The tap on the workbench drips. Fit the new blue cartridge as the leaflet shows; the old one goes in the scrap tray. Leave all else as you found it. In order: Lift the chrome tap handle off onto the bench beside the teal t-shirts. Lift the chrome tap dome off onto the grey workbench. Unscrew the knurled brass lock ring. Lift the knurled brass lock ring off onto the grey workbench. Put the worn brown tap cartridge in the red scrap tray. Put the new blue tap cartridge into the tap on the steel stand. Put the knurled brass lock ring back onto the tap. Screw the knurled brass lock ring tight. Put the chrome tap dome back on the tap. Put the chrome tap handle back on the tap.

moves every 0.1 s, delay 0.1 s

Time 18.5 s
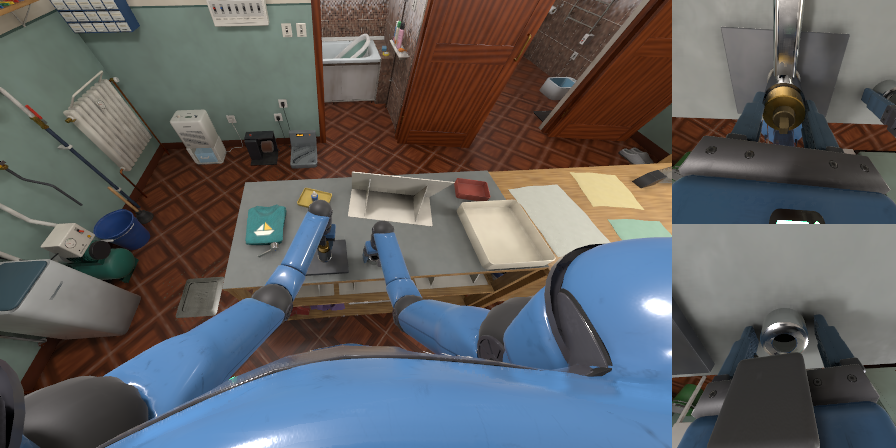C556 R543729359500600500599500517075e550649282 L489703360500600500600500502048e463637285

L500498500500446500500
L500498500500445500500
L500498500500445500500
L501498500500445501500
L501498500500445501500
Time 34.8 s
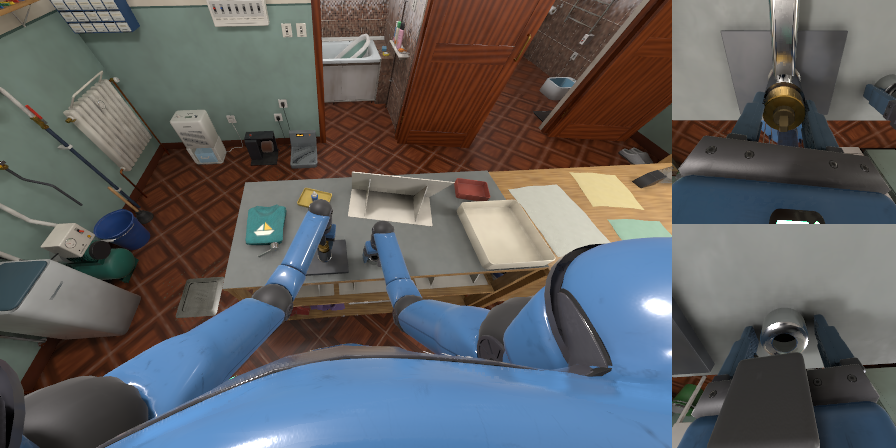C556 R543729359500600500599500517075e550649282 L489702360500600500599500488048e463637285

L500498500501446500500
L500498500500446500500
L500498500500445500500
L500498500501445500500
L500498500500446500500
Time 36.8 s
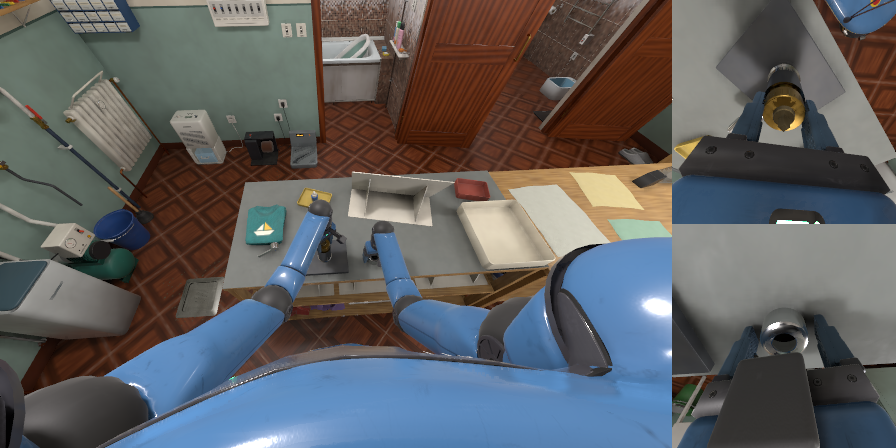C556 R543729359500600500599500517075e550649282 L489702360500600500434500425048e462638285

L499498501500445500500
L499498501500445500500
L499498501500445500500
L499498500500445500500
L499498500500446500500
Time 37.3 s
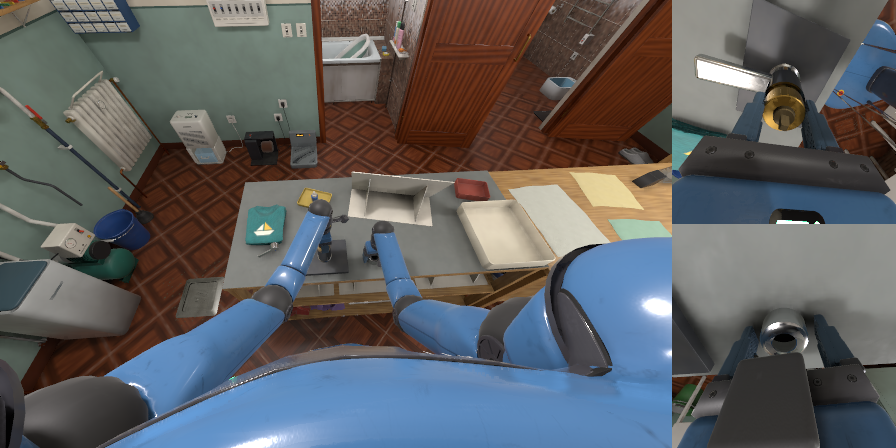C556 R543729359500600500599500517075e550649282 L489702360500600500532500405048e463637285

L500498500500449500510
L500498500500468500500
hold
hold
L500498500500500500500
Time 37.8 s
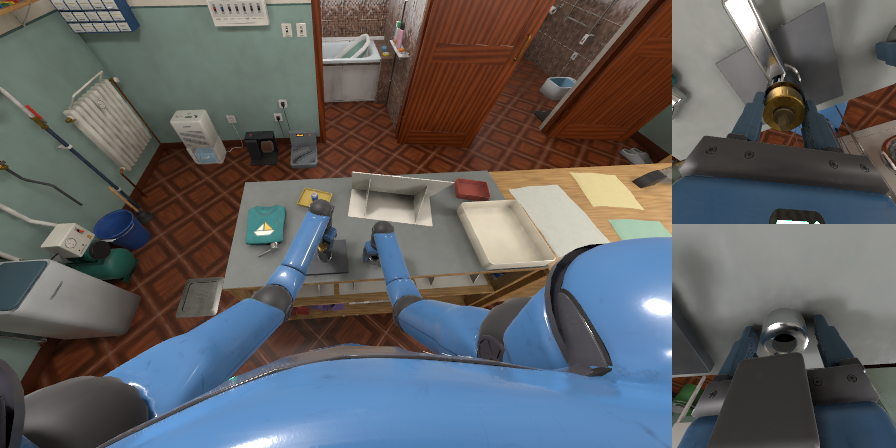C556 R543729359500600500599500517075e550649282 L489702360500600500585500448048e463637285

hold
L499501499500503500500
L499501499500519500500
L500500499500537500500
L500500500500545500500
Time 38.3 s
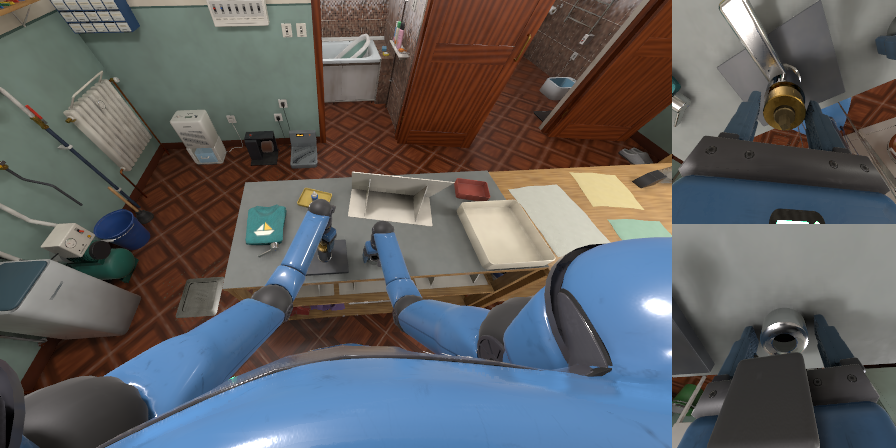C556 R543730359500600500599500517075e550649282 L489701360500600500573500432058e463637285

L500500500500546500500
L500499500500545500500
L500499499500545500500
L500500499500546500500
L500500500500546500500
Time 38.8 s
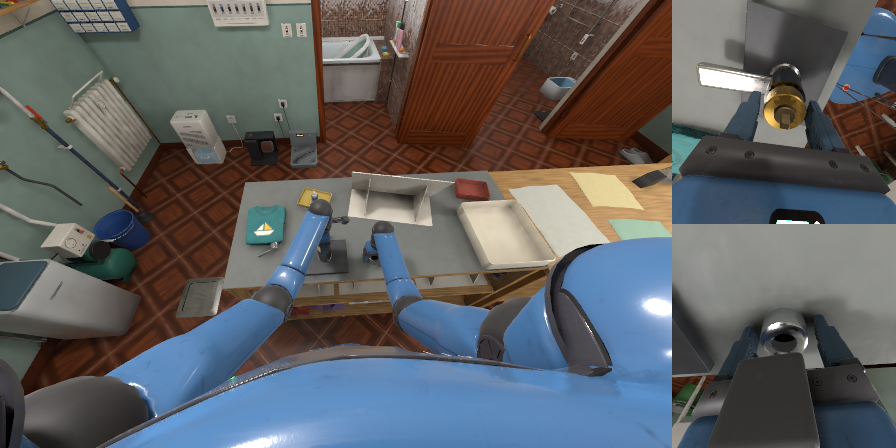C556 R543729359500600500599500517075e550649282 L489701360500600500503500400058e462638285

L500500500500545500500
L500499500500545500500
L500499500500546500500
L500500500500543500500
L500500500500526500500
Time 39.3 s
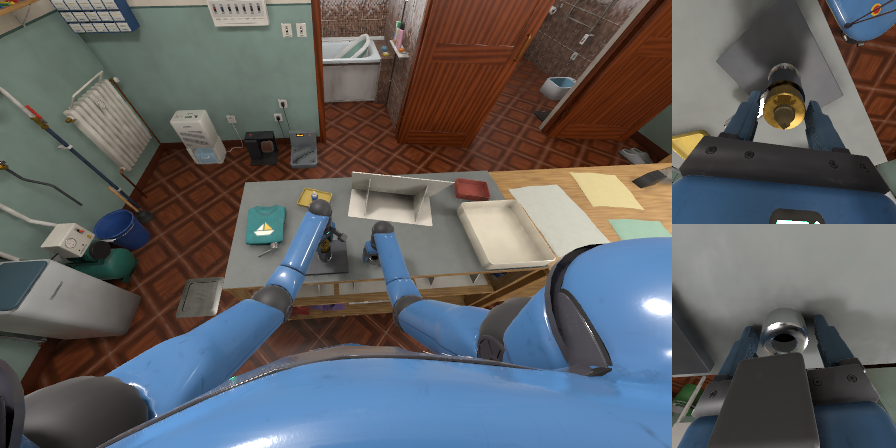C556 R543729359500600500599500517075e550649282 L489701360500600500425500433058e462638285

L500499500500509500500
hold
L500500499500500500460
L500500499500499500460
L500500500500499500460
